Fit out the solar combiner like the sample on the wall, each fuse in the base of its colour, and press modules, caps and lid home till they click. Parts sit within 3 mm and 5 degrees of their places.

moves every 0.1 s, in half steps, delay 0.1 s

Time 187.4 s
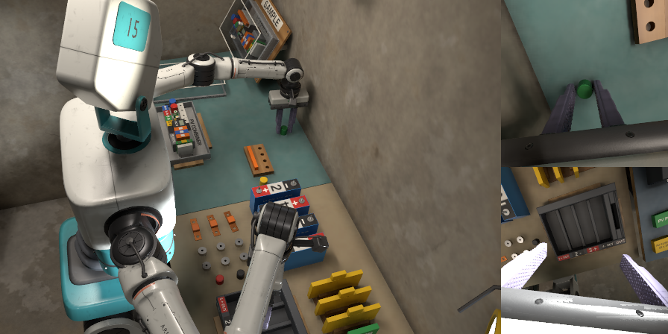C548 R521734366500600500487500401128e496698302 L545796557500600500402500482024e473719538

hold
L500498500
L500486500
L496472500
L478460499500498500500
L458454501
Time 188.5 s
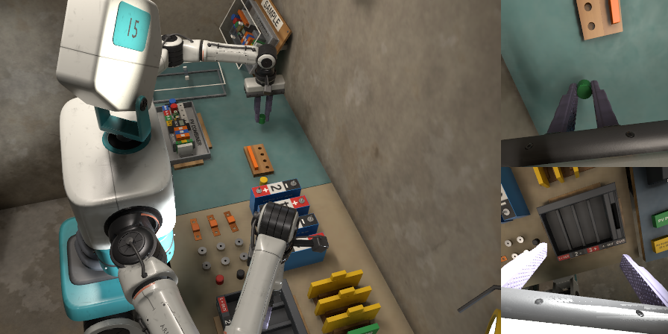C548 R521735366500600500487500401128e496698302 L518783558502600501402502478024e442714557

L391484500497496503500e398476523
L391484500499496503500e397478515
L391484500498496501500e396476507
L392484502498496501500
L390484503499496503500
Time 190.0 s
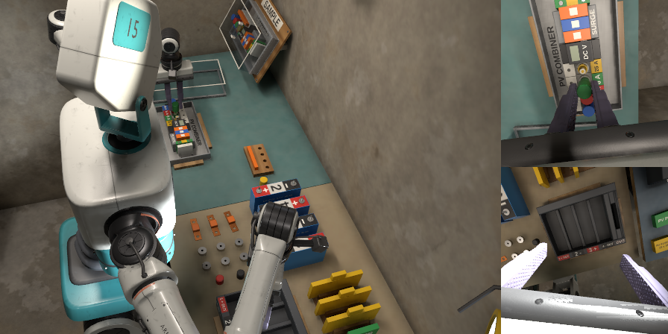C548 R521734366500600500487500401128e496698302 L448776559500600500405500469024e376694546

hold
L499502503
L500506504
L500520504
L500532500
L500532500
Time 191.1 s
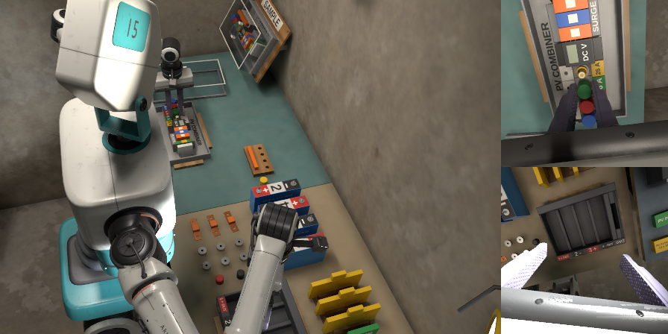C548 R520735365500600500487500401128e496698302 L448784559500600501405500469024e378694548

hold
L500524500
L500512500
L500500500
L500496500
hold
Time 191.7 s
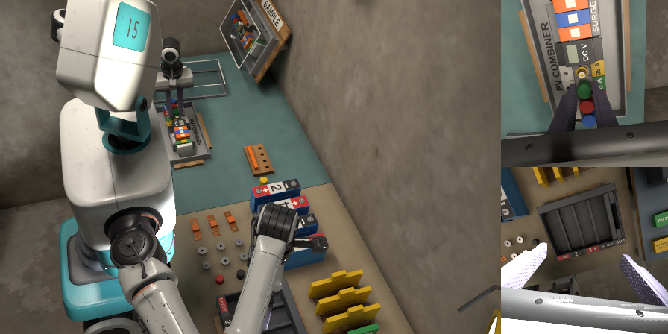C548 R521735366500600500487500401128e496698302 L448784559500600501405500470024e377694548

hold
L500496500500500500510
hold
hold
hold
hold
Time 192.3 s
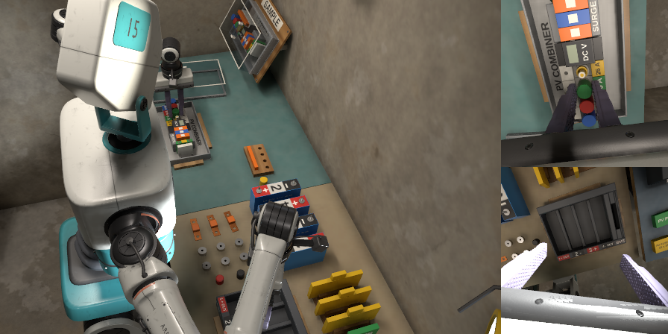C548 R521734366500600500487500401128e496698302 L448784559500600501405500470034e377694547

L500500500
L500500500
L500486500
L502472499
L513460489
L528456477500500500505
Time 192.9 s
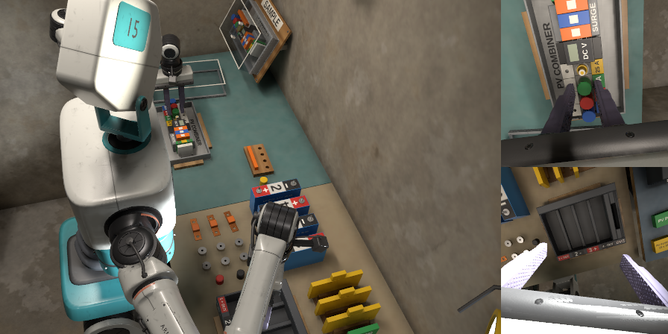C548 R521734366500600500487500401128e496698302 L448779559500600501405500469034e377694547

L549470460500502500500
L569490444498504501500
L580504434498504501500
L585510430500504500500
L585512430
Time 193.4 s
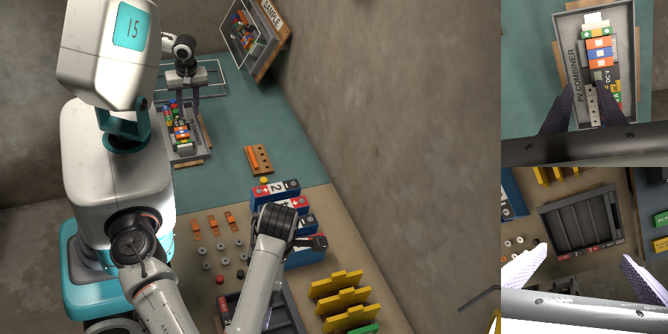C548 R521734366500600500487500401128e496698302 L465775545500600500404500472039e394701557

L586514432499504498500
L586518432e610534519
L583518431500504500500
L585516430500504500500
L583518431499504498500
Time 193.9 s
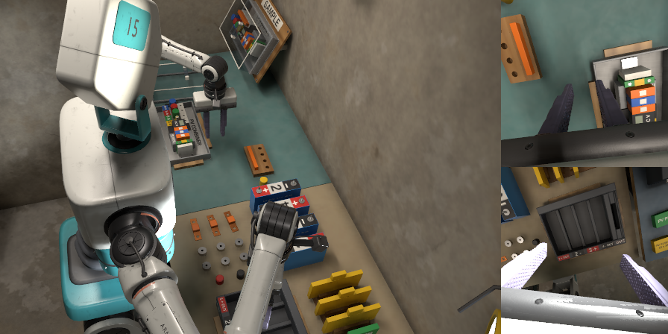C548 R521734366500600500487500401128e496697302 L489779526500600501403500475039e426711560

L584518433499504498500
L584518433499504498500
L585518430499504498500e603520462
L585518430499504498500e600514454
L581516436499504498500
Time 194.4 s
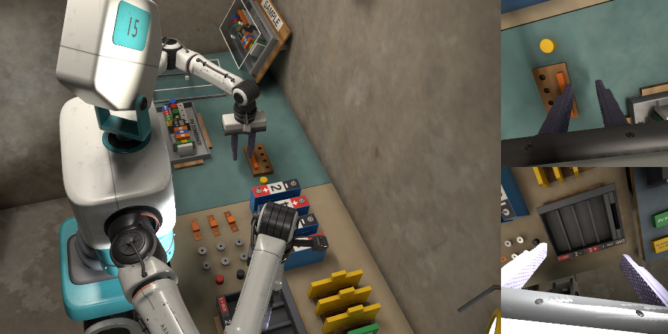C548 R521735366500600500487500401128e496698302 L512784507500600500402500479039e456718551

L570514442499504498500
L550510458
L530506476
L512502491
hold
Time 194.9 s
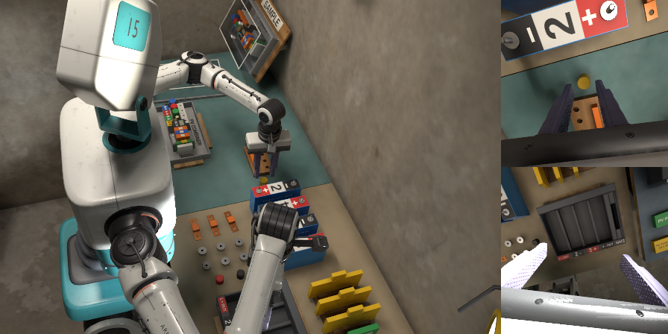C548 R521734366500600500487500401128e496698302 L526787495500600500402500481039e468720542

L500500500
hold
L500504500
L498518501500502500500
L496534501
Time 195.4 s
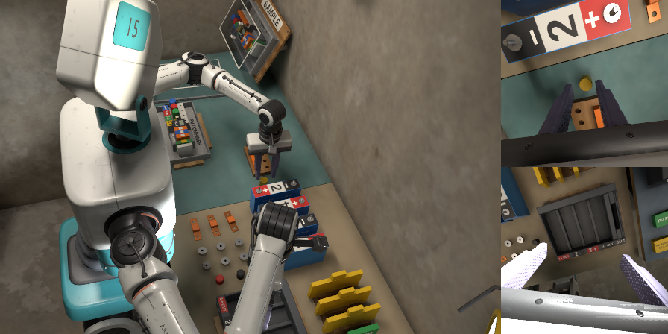C548 R521735366500600500487500401128e496698302 L526790495500600500402500482039e468721542

L496540501
L498536501
L500522500
L500512500
hold
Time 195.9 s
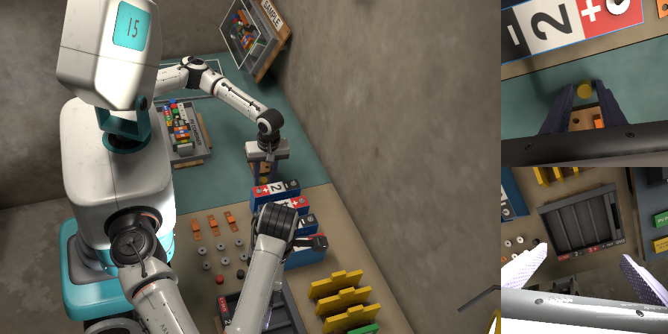C548 R521735366500600500487500401128e496698302 L526796495500600500402500482039e467724542

hold
L500500500500500500477
hold
hold
hold
hold
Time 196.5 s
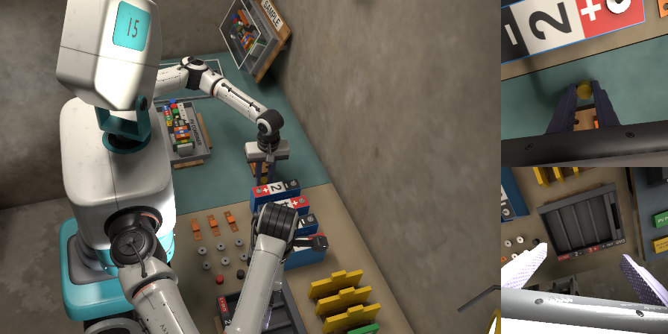C548 R521735366500600500487500401128e496698302 L526797495500600500402500482024e467725542

hold
L500498500
L500486500
L499472503
L485458512
L468452523500498500500
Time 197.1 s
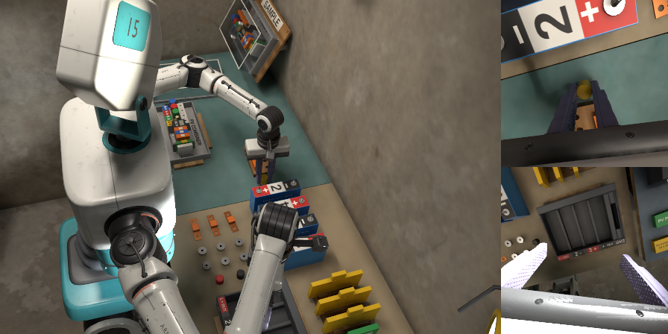C548 R521735366500600500487500401128e496698302 L524791496500600500402500482024e466722543

L445458542
L427470555501496502500
L419480562e414476549
L417484563499496503500e407476543
L415484564499496503500e399472538
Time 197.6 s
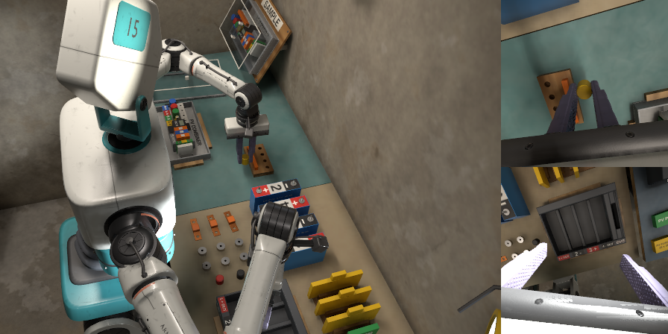C548 R521735366500600500487500401128e496698302 L503782513501600500402501478024e445716556

L415484564501496502500
L417484563501496502500
L415486564501496502500
L415486564501496502500
L415484564500496500500
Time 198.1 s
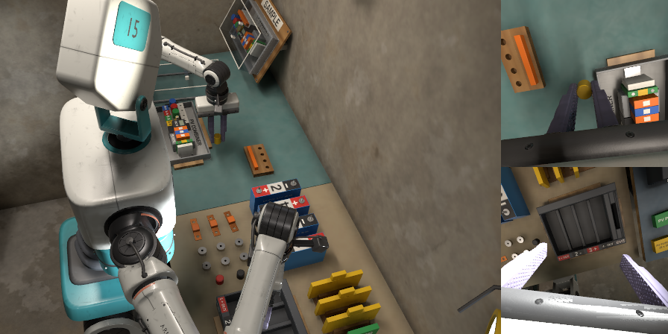C548 R521735366500600500487500401128e496698302 L482778529500600500403500475024e414708561

L417482563500496500500
L415484564501496502500
L415484564501496502500
L419486562500496500500
L430494554501496502500
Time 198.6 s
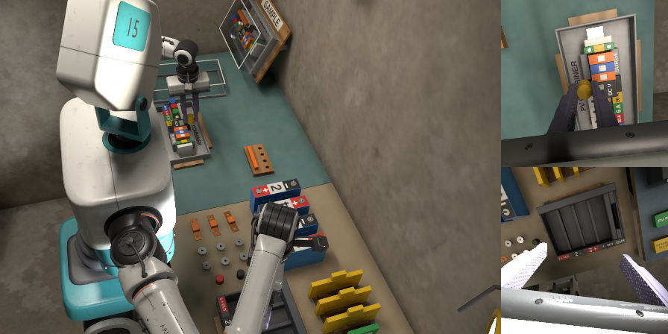C548 R520734366500600500487500401128e496698302 L457774548501600500404501471024e384696552

L445504542501496502500e455486470
L467512525e474496482
L485512512
L497508503
hold
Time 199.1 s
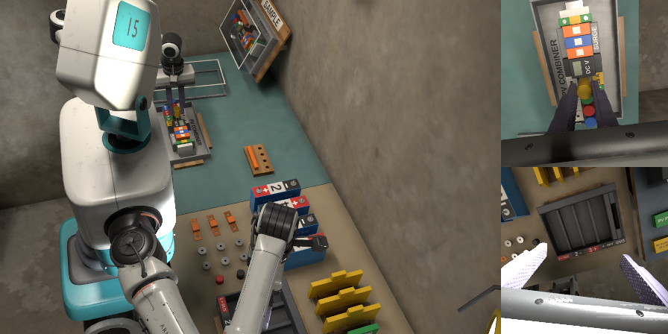C548 R521735366500600500487500401128e496698302 L450776553500600500405500470024e377694547

hold
L500500500
hold
L498502501
L496506501
L498518501
L500530500
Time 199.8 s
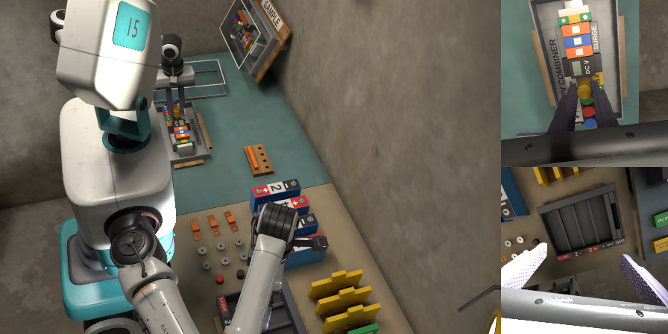C548 R521735366500600500487500401128e496698302 L450778553500600500405500469024e377694547

L501532502
L500526500
L500522500
L500520500
L500520500
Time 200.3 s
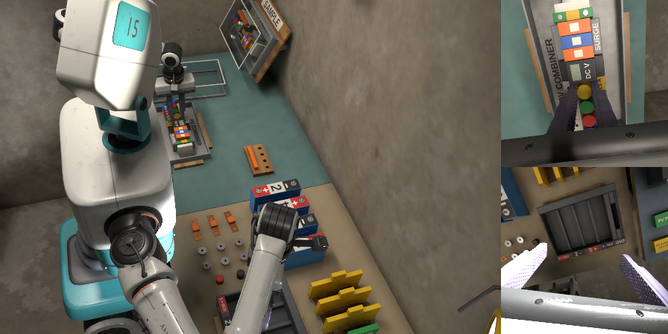C548 R521734365500600500487500401128e496698302 L450784553500600500405500469024e379694548

L500524500
L498526501
L498522501
L500508500
L500494500
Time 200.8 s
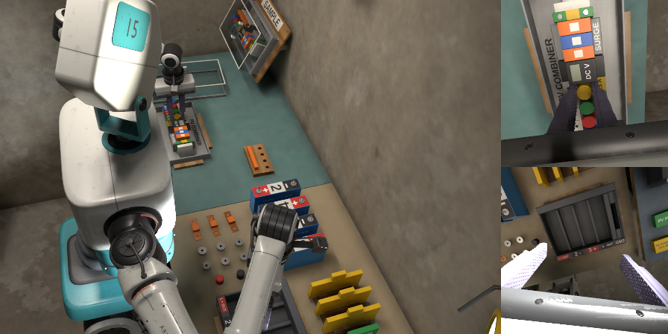C548 R520735365500600500487500401128e496698302 L450785553500600501405500469024e379694549

L500492500
hold
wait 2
L500492500500500500510
hold
hold
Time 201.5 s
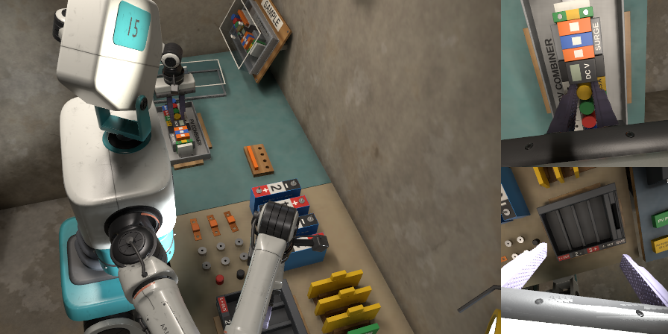C548 R521734366500600500487500401128e496698302 L450785553500600500405500469024e379694548

hold
hold
hold
L500498500
L499486498
L501472497
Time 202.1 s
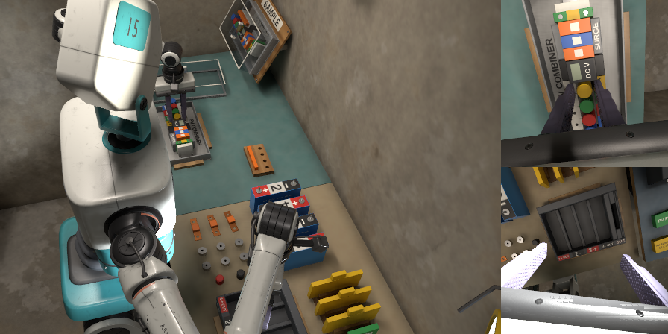C548 R521735366500600500487500401128e496698302 L450783553500600500405500469034e378694548

L512460493500492500500
L529456487500480500540
L556472473498464501540
L580492462498450501540
L593504457500442500540
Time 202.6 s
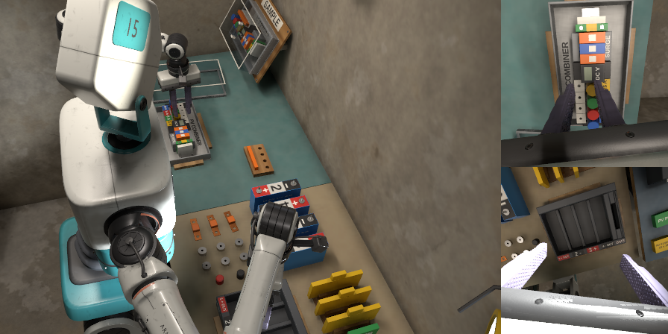C548 R520734366500600500487500401128e496698302 L459774548500600500413500451040e388698554

L598510453500438500540
L598514453500436500540
L596518454500436500523
L596520454500438500500e610534510
L596522454499438498500
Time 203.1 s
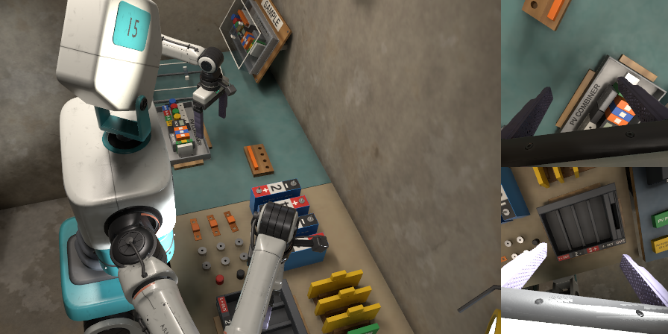C548 R521735366500600500487500401128e496698302 L486778535499600500455500410114e419709561

L596522454499438498500
L593524452499438498500
L592524455499440498500
L583520460501446497500
L560514471502462499500
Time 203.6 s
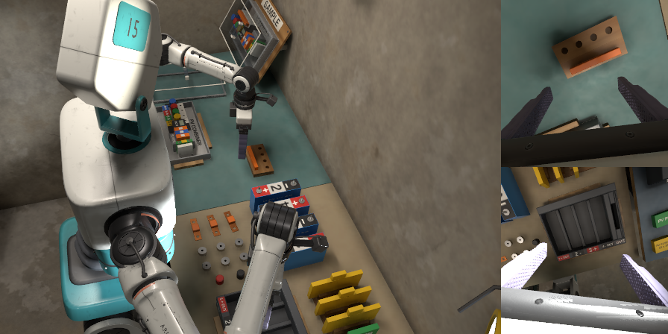C548 R521734366500600500487500401128e496698302 L514785522499600500517500401114e447717555

L536508482499476498500
L518504491499488498500
hold
hold
hold
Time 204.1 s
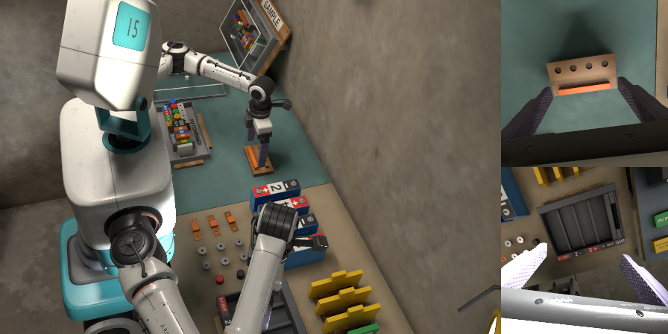C548 R521735366500600500487500401128e496698302 L519786519500600500528500404114e452719552

hold
Re495490498 L499514503e494496500
L497530503
L496534501
L498530501
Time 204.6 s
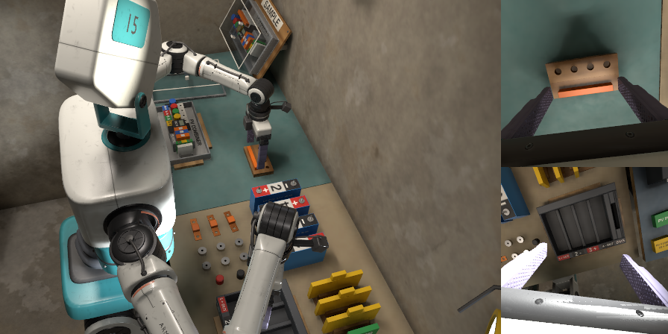C548 R520735366500600500487500401128e495696301 L518791519500600500527500404114e451720552

L500518500
L500510500
hold
hold
L500500500499500498477
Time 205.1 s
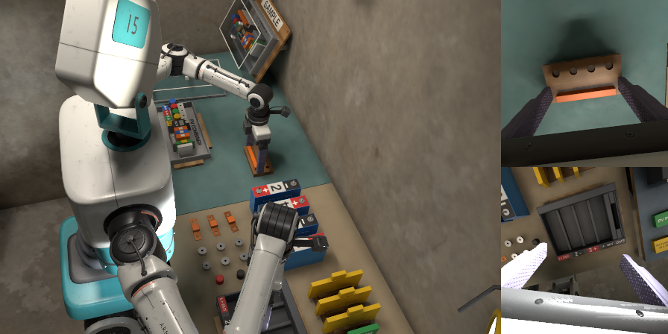C548 R521735366500600500487500401128e495697301 L518793520500600500527500404114e451721552

hold
hold
hold
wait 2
L500498500
L500488500500500500490
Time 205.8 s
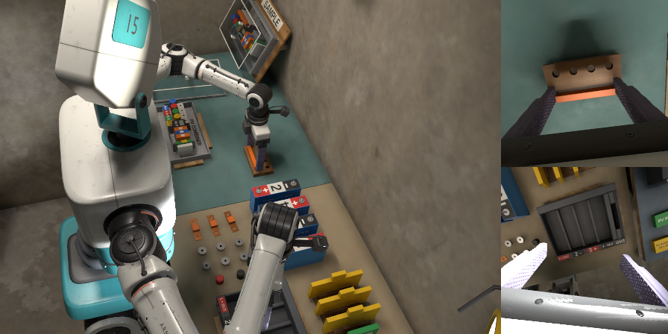C548 R521735366500600500487500401128e495697301 L518793520500600500527500404099e450721552

L496474501
L485462510
L470456522
L450464538
L432478551
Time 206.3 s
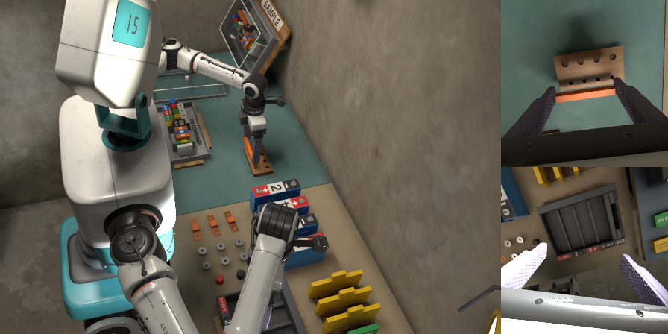C548 R521735366500600500487500401128e495697301 L512784524501600500527500404099e443716556

L421486557501498502500
L415488559
L416488561
L419488562498498501500
L418490560
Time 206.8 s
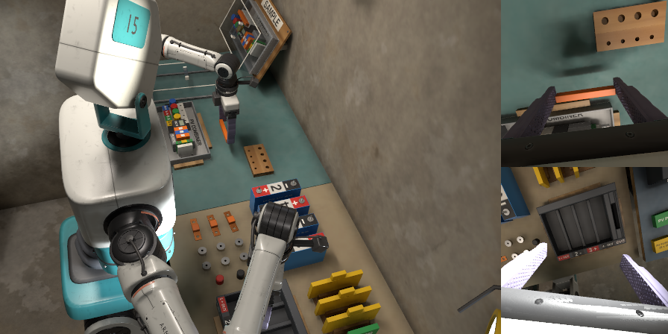C548 R521735366500600500487500401128e495697301 L489780541501600500529499404099e416708561

L416488561
L416488561501498502500
L418488560
L420490560
L423494556e432472472
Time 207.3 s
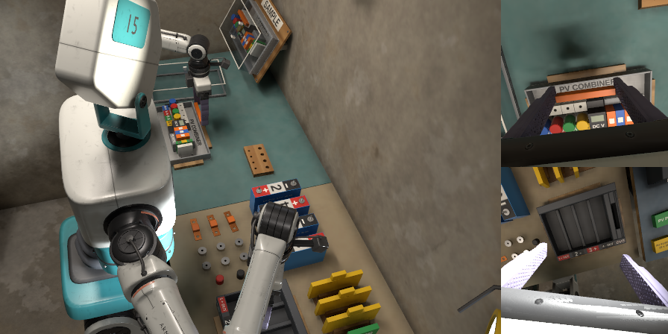C548 R521735366500600500487500401128e495697301 L466777558500600499530499405099e392697556

L440506544503498501500e451486478
L460518530e471488485
L478520517e492490495
L493516505
L500510500500500500500
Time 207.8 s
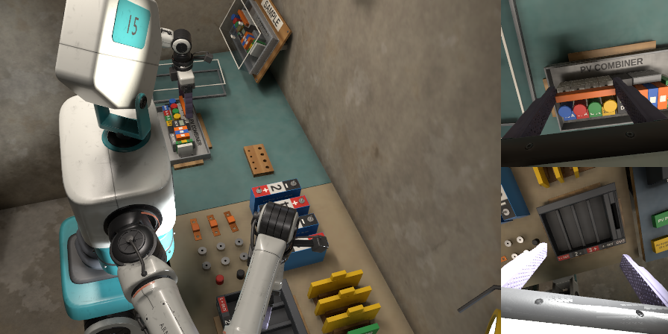C548 R521734366500600500487500401128e495697301 L457781565500600500530500405099e385694552

hold
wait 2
L497500499
L494500500
hold
L497504499
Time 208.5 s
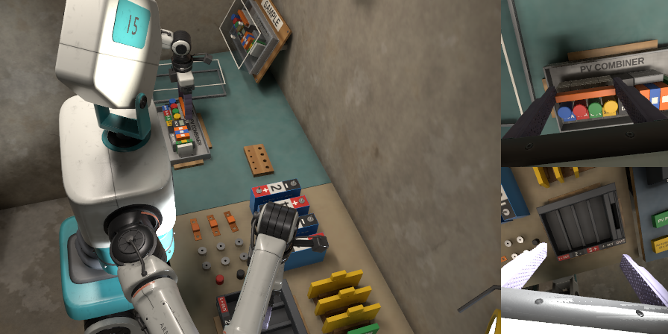C548 R521735366500600500487500401128e495697301 L456781565500600500531500405099e384694552

L500508500
L500512500
L502514499
L500514500
L500512500
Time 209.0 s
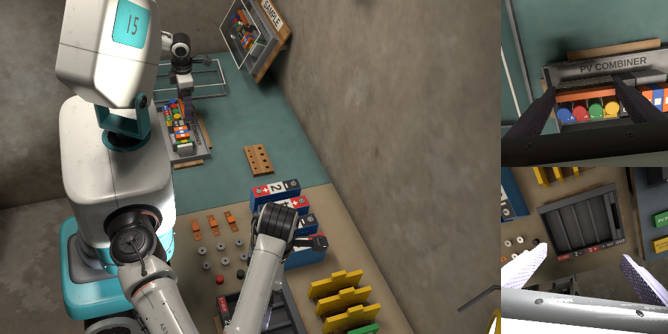C548 R521735366500600500487500401128e495697301 L456784565500600500530500405099e385694552

L500508500
L500504500
hold
L500504500500500500500
hold
L500504500500500500510
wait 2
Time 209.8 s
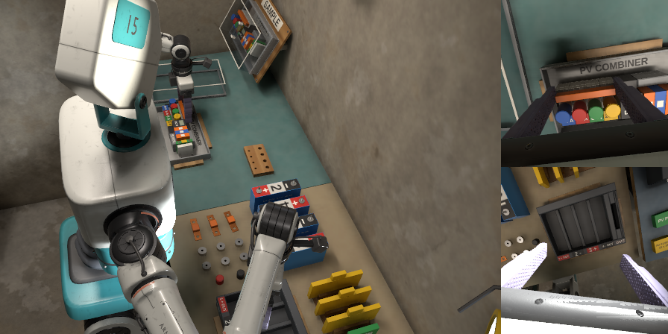C548 R521735365500600500487500401128e495697301 L456785565500600500531500405099e386694553

hold
L500498500
L500484500
L499470503500498500500
L498454511500492500500
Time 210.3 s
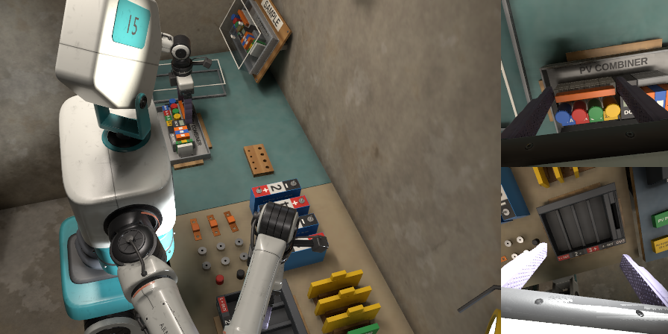C548 R521735366500600500487500401128e495697301 L456784565500600500531500405109e385694552

L498444524500480500460
L496458553500456500460
L493482579498432501460
L492498599498418501500
L493502607501410502460
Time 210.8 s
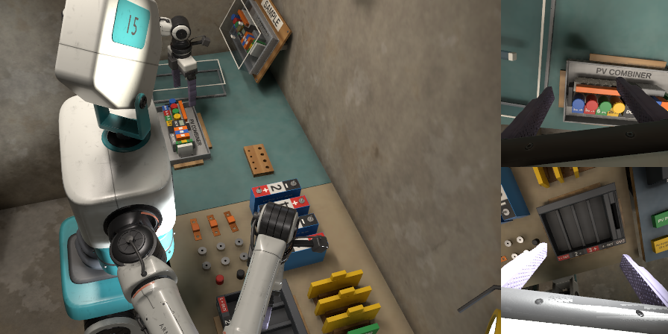C548 R521735366500600500487500401128e495697301 L455774579500600499566499425096e386694553

L490504610503408501460
L492506610503408501460
L492504605503412501500
L493504595503422501500
L494504569503444501500
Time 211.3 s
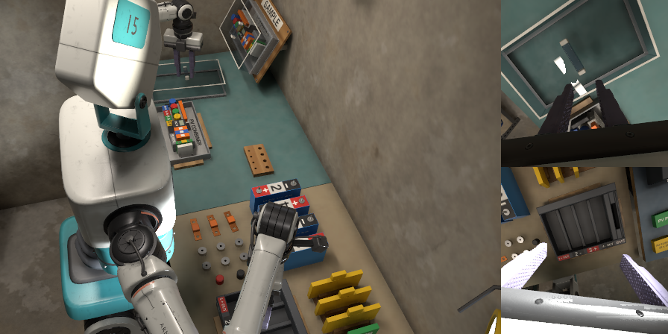C548 R521734366500600500487500401128e495697301 L452775608500600499600500501029e400701558

L498502539502468499500
L501500519504486499500
L500500506503496501500
hold
hold
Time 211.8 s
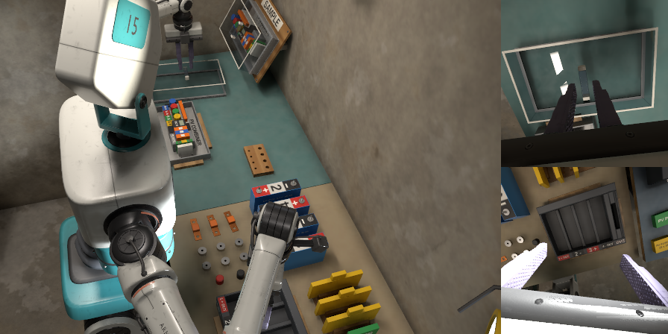C548 R521735366500600500487500401128e495697301 L452775616500600499597500523029e404703559

L500514500
L498528501502500499500
L498532501
L498528501
L500518500
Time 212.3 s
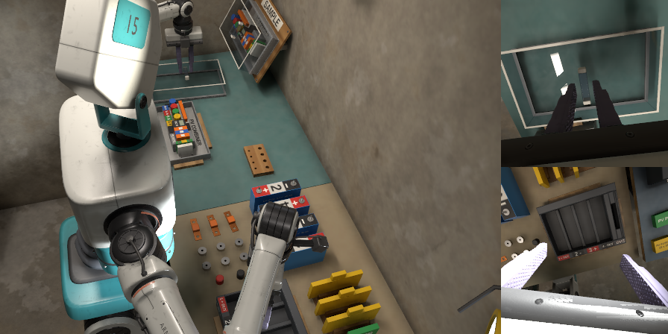C548 R521734366500600500487500401128e495697301 L452781616500600500597500523029e404704559

L502510499500502500479
hold
L500502500500500500500
hold
hold
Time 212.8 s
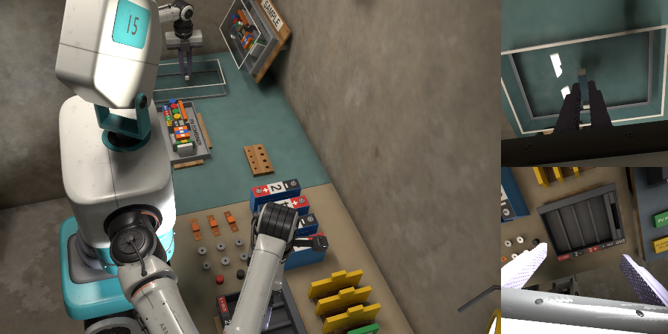C548 R521735366500600500487500401128e495697301 L452783616500600500597500522014e404704559

hold
L500498500
L500486500
L499468498500502500500
L500446483500510500500
L501430463500522500500
L499426441500536500500
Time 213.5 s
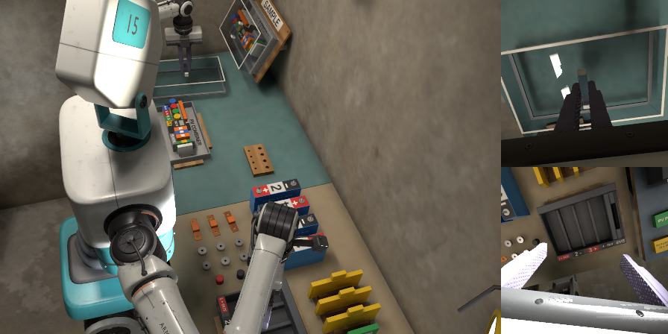C548 R521734366500600500487500401128e495697301 L452772612500600500599500514014e399701558

L500434421500548500500e444478482
L500450408498556501500e445482478
L501466399497562499500e452486480
L501484395497566499500
L502496390498568501500
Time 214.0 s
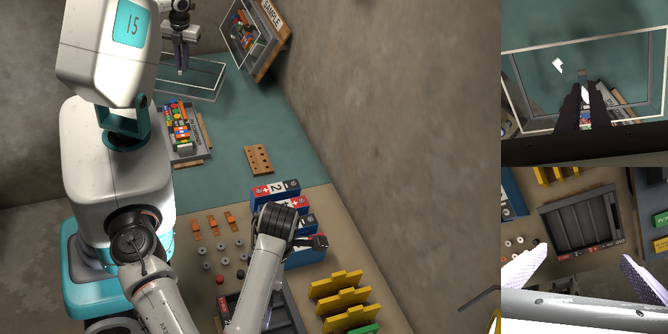C548 R521734366500600500487500401128e495696301 L452761590501600501594500466014e385695552

L500502387498568501500
L501504389498568501500
L502514390498566501500
L502526397498562501500
L501540412498554501500
